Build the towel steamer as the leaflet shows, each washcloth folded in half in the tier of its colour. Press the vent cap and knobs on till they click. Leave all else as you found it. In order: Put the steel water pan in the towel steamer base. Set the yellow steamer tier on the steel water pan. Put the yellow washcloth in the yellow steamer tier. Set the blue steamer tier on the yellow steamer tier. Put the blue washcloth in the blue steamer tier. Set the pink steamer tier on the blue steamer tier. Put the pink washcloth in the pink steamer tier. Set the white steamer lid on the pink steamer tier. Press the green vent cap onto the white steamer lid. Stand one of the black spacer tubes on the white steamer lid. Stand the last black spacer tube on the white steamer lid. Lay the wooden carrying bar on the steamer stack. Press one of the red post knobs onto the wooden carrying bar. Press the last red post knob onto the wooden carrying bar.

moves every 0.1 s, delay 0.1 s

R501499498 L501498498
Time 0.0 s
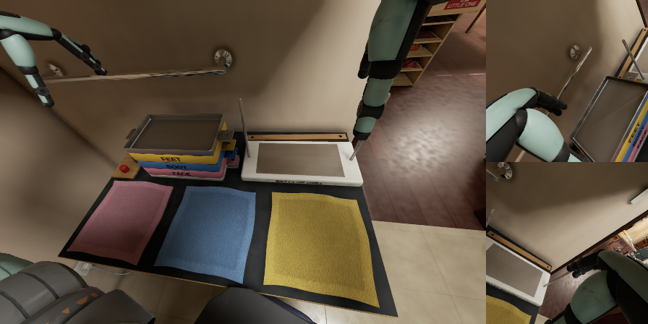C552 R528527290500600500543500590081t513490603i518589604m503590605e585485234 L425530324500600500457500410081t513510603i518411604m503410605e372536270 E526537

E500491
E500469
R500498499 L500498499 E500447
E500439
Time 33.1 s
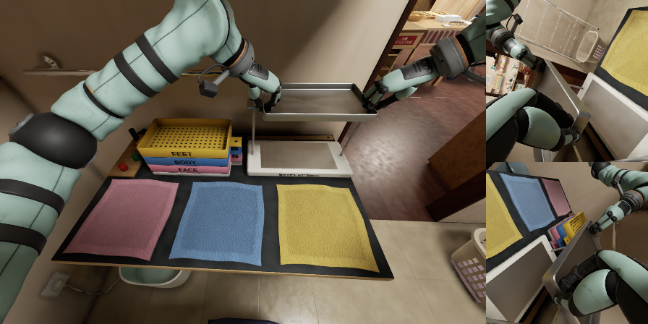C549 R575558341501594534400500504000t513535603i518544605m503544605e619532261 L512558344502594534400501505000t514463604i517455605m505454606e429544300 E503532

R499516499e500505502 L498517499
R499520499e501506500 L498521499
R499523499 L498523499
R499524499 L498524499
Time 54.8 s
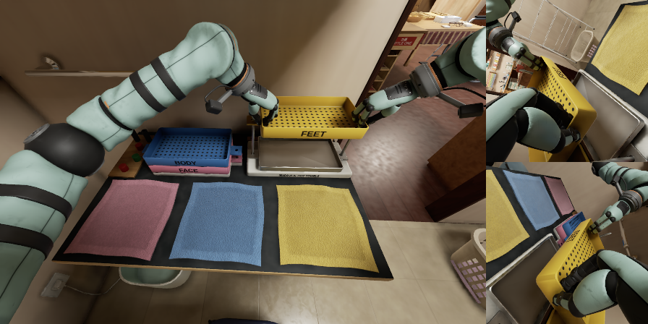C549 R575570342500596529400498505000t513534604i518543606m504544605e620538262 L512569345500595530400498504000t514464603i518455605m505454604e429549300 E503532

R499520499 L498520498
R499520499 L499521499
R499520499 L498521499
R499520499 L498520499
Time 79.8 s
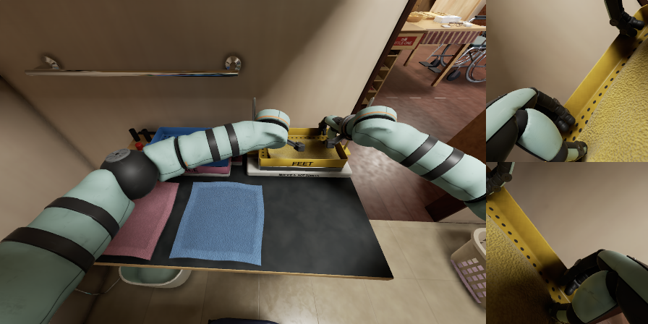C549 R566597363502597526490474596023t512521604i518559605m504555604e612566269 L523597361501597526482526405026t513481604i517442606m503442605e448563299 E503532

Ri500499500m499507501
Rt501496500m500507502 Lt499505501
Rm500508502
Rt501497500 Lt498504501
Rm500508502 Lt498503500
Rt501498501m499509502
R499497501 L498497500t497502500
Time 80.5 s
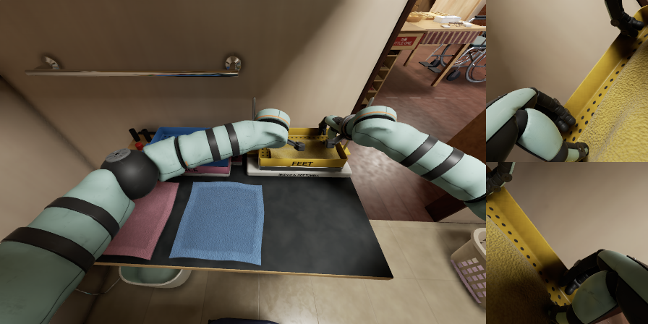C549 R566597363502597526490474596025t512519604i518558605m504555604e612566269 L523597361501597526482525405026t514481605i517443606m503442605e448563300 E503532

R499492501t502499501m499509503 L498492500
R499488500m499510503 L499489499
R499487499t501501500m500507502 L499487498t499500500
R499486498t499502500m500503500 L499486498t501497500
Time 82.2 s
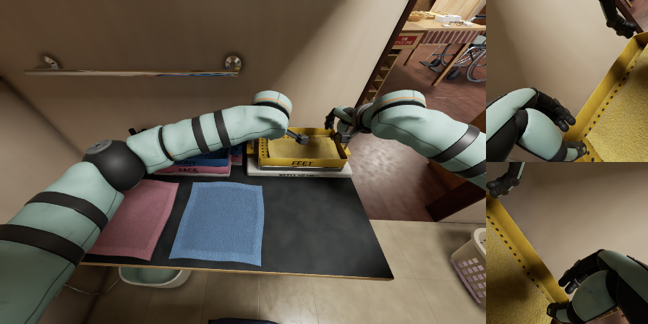C549 R565584352502597526485475596024t513521605i518558605m503558605e618558264 L522584353502597525474525407024t512479605i517443606m503442605e443558300 E503532

R495495469496490498500 L494496473497510503500
R495496474497492498500 L495496476497508503500
R496497481498494499500 L496497482498506502500
R498498489498496499500 L497497490499504501500
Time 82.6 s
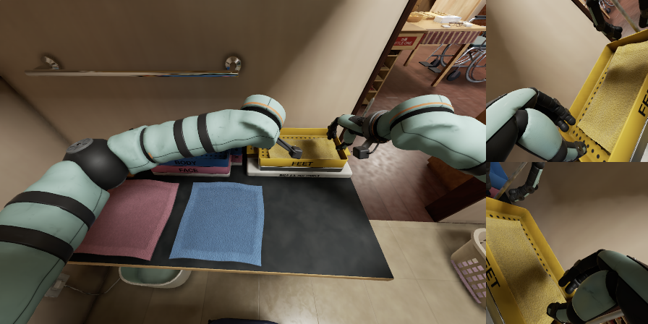C549 R563583340502597522472479594024t513521605i518558605m503558605e623554258 L520583342501597522460521411024t512479605i517443606m503442605e436557300 E503532

L498498496
hold
R499498499
R498498498
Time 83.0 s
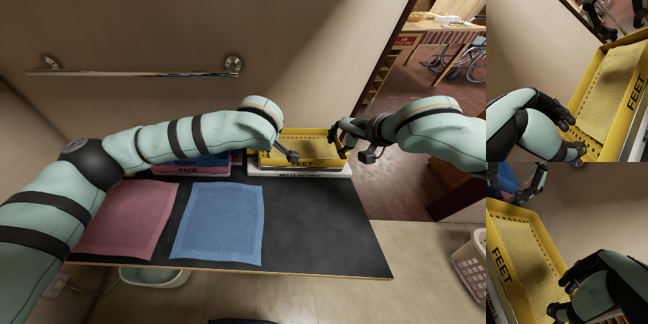C549 R562583337502598521468481593024t513521605i518558605m503558605e624553256 L519583340501598521457520412024t512479605i517443606m503442605e435557300 E503532

R494498497501497500500 L493498498500503500500
R488498495501493499500 L485498496500506501500
R481498492501489497500 L476499493501510502500
R475498489501486496500 L468499491501514503500
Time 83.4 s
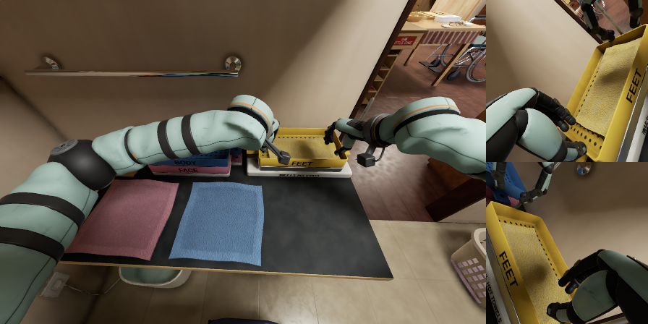C549 R559583336501598522461480590024t513521605i518558605m503558605e623553257 L515583339501598522451520415024t512479605i517443606m503442605e431557300 E503532

R472499488502484496500 L464499490501516504500
R472499488502484496500 L464499490502517504500
R472499489501484496500 L464499491502517504500
R471498490501484496500 L463499493501516504500
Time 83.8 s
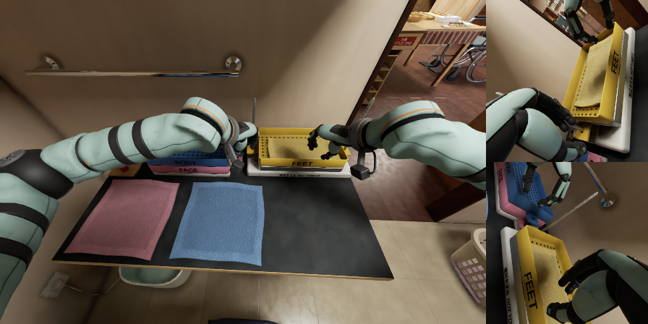C549 R548583332502597524440482578024t513521605i518558605m503558605e621555260 L500583335502597525431519430024t512479605i517443606m503442605e414558295 E503532

R470498493501484496500 L462499496500516504500
R469499496501484497500 L461499499500515504500
R469499499500485497500 L460500502500514504500
R469499501500486496500 L461500505500514504500
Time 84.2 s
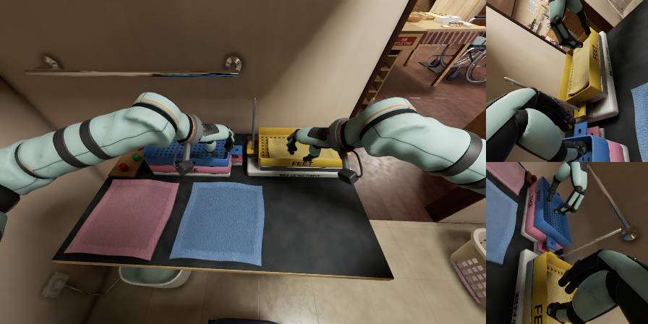C549 R534583330501596526422484561024t513521605i518558605m503558605e616557267 L484583334502597525416515448024t512479605i517443606m503442605e397556286 E503532

R469499503500487497500 L461500507500514503500
R469499503500487497500 L461500507500513503500
R469499503500487497500 L461500506500513504500
R470499503500487497500 L462500506501513504500
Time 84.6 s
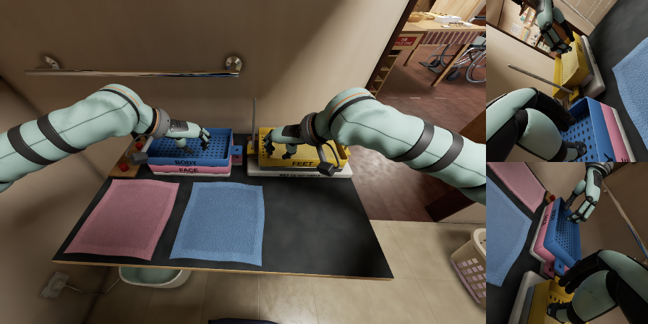C549 R521583331501597526411490544024t513521605i518558605m503558605e606558276 L467584338503597525406511467024t512479605i517443606m503442605e387553277 E503532

R470499503500487497500 L463500506501513504500
R470499503500487496500 L462500506500514504500
R470499503500487496500 L462500506500514504500
R470499503500487497500 L462499507500513504500
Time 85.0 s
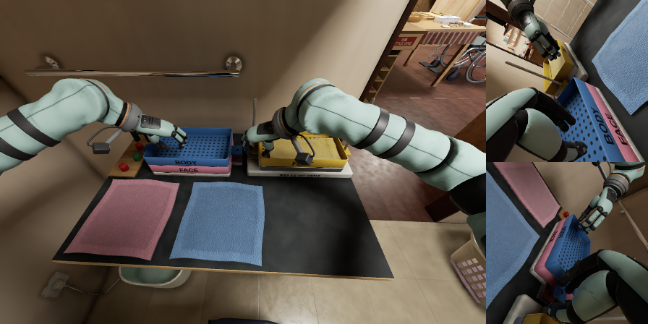C549 R507583333502597526403495525024t513521605i518558605m503558605e594558284 L450584341503597525401506487024t512479605i517443606m503442605e382553272 E503532

R471500507500488498500 L463501508500511504500
R472502512501490498500 L464502509501510503500
R474505519501494498500 L466504510501507503500
R476508523500496499500 L468507511500504502500
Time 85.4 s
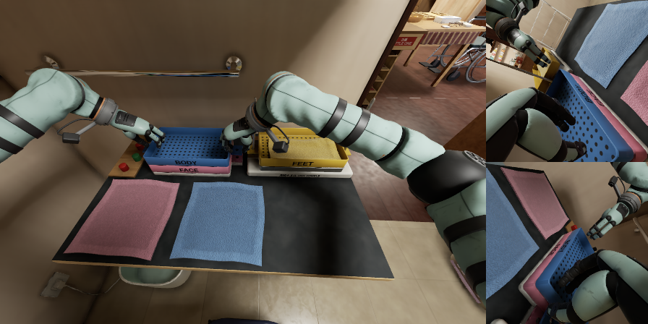C549 R494585338502597526400499509024t513521605i518558605m503558605e580557290 L433585345503597526400502503024t512479605i517443606m503442605e381553271 E503532

R484511517 L479511508
R494515508 L492514503500501501500
R501510502 L499510500
R502503499
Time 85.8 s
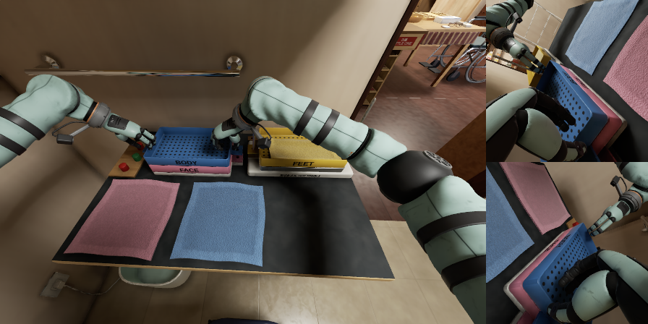C549 R489591344502597525400500506024t513521605i518558605m503558605e570559292 L426591348503597525400501506024t512479605i517443606m503442605e383556271 E503532

hold
hold
hold
hold
R502498499 L502498499
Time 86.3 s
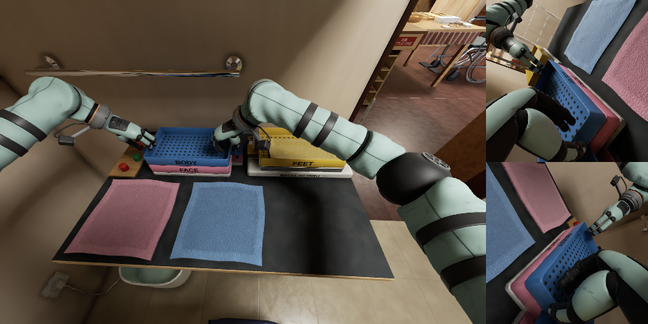C549 R489591344502597526400500506024t513521605i518558605m503558605e570560292 L425592348502597525400501506024t512479605i517443606m503442605e383556272 E503532

R503498499 L503497499
L503497499
hold
hold
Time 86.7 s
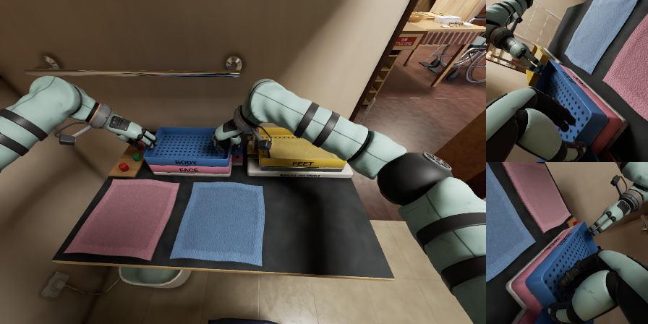C549 R489591345501597526400500506024t513521605i518558605m503558605e570560292 L426592349502597525400501506024t512479605i517443606m503442605e383556272 E503532

hold
R501500499 L501500498
R501502499 L501502498
R501503498 L501503498
R502504498 L500503499
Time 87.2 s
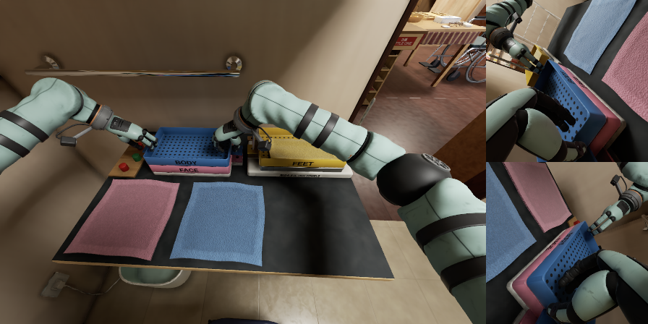C549 R489592345501597526400500506024t513521605i518558605m503558605e570561292 L426593348502597525400501506024t512479605i517443606m503442605e383556272 E503532

R502505499 L500504499
R501504499 L501504498501499501500
R501504499501499500500 L501503498
R501504499 L501503498
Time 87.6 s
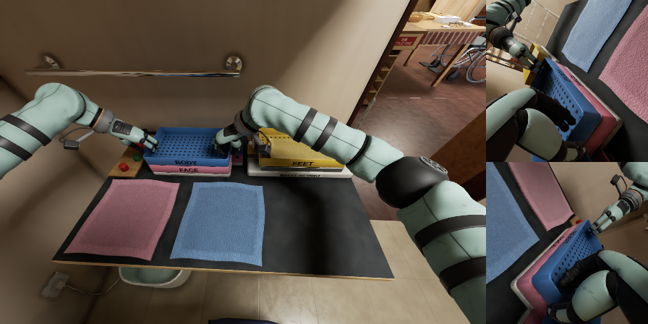C549 R489595345501597526400500506024t513521605i518558605m503558605e570562292 L426595348501597526400500505024t512479605i517443606m503442605e382558271 E503532

R501503498500500500500 L501503498
R501501499 L501501499
R501500499
hold
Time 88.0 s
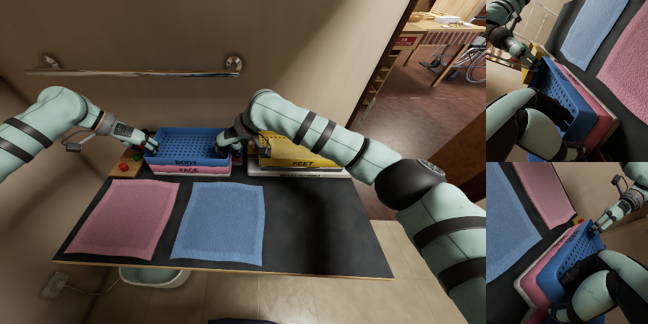C549 R489596345502597526400500506024t513521605i518558605m503558605e570563291 L426597348501597526400500505024t512479605i517443606m503442605e382558271 E503532

hold
Rt500504500i500497500m500497500 Lt501497500i500504500m500503500
Rt500506500i500495500m500495500 Lt501495500i500506500m500505500
Ri500495500m500495500 Lt500495500m500505500
Rt500506500i500495500m500495500 Lt500495500i500506500m500505500
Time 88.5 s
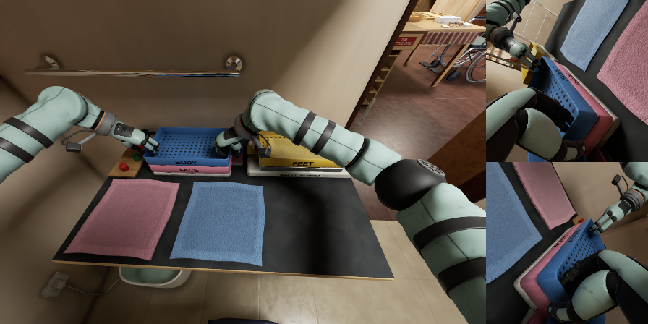C549 R489597345501597526400500506019t513524605i518556605m503556605e570564291 L426597348501597526400500505020t513477605i517446606m503444605e382558271 E503532

Rt500506500i500495500m500495500 Lt500495500i500506500m500505500
Rt500506500i500495500m500495500 Lt500495500i500506500m500505500
Rt500506500i500494500m500495500 Lt500495500i500507500m500505500
Rt500506500i500494500m500495500 Lt500495500i500506500m500505500
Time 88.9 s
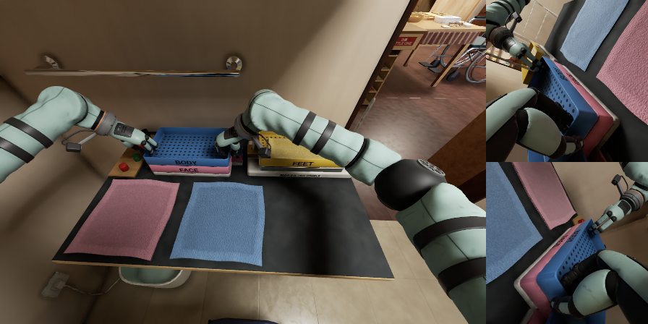C549 R489597345501597526400500506007t513530605i518550606m503550605e570564291 L426597348501597526400500505007t513471605i517452606m503450605e382558271 E503532

Ri500494500m500494500 Lt500495500m500505500
Rt500508497i500495498m500497499 Lt500495500i500502499m500505500
Rt502522489i499486492m500493495 Lt501492497i500508497m500502498
Rt505534478i498478486m501489492 Lt502479489i498518492m500507495
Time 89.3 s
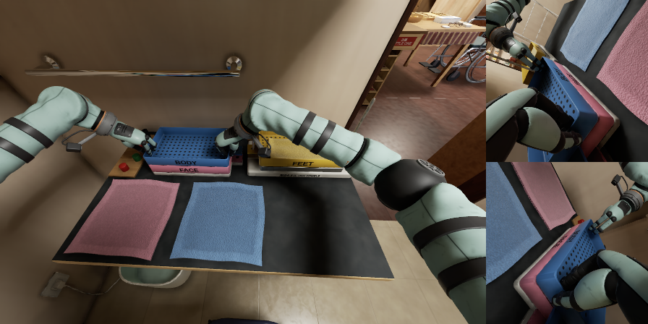C549 R489596345501596526400500506000t513534605i518546606m503546607e570564291 L426597348501597526400500505000t513468605i518455606m503455606e382559271 E503532

Rt505536476i497476485m501487492 Lt505467479i497526485m501511492
Lt505465477i496528484m501512493
Rt505534478
hold
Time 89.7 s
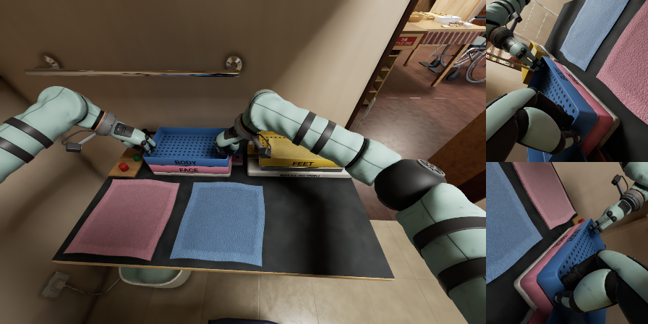C549 R489597345501597526400500506000t513537604i518546605m505546605e570564291 L426597348501597526400500505000t513466604i518457606m505456604e382558271 E503532

hold
hold
R501490498 L501490498
R501480497 L501481496
R501470495 L501471495
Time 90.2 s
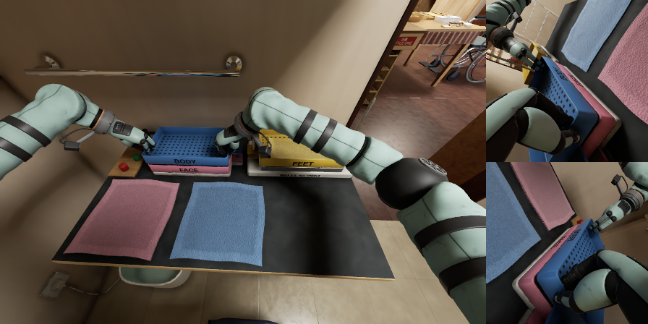C549 R489594344501597526400500506000t513537604i518546605m505546605e570563291 L426594348501597526400500505000t513465604i518457606m505456604e382558271 E503532

R502464494501500500500 L501463495
R502461494 L501460494501500500500
R502461495501500500500 L502461494
R502460495 L502461495501500500500
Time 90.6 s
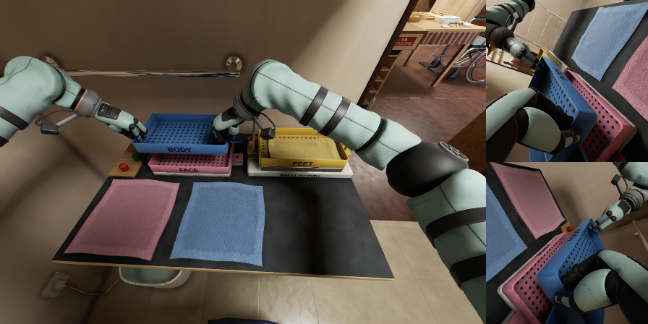C549 R490579343501596527400500506000t513537604i518546605m505546605e571555293 L426579346501596527400500505000t513465604i518457606m505456604e381551270 E503532

R502460495501500500500 L502460495501500500500
R502461495 L502460495501500500500
R503461495501500500500 L502461495
R504461495 L503461495501500500500
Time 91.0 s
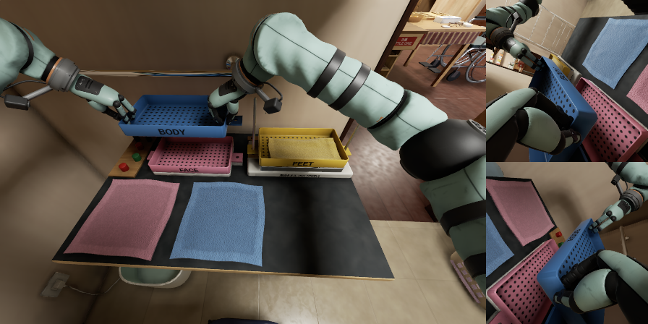C549 R490563341501596528400500506000t513537604i518546605m505546605e571545293 L427563344502596528400500505000t513465604i518457606m505456604e381544271 E503532

R506462495501500500500 L506462495502500501500e506483505
R515466495 L515466495e508485507
R524473496501500500500 L524472496501500500500
R532483498 L532483498
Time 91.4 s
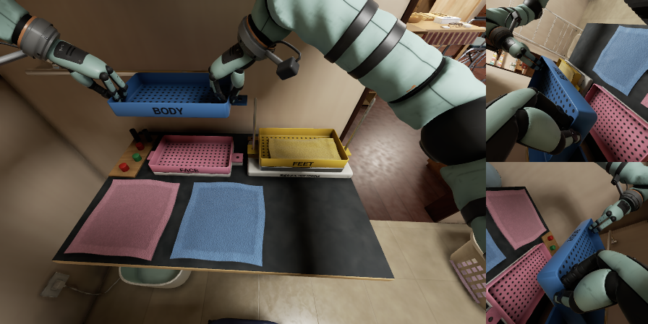C549 R495548340501596530400500506000t513537604i518546605m505546605e573536292 L431548343501596529400500505000t513465604i518457606m505456604e384537272 E503532

R537492499 L537492499
R539497500 L539496499
R538498500500499500500 L538497499
R538498499 L538498498
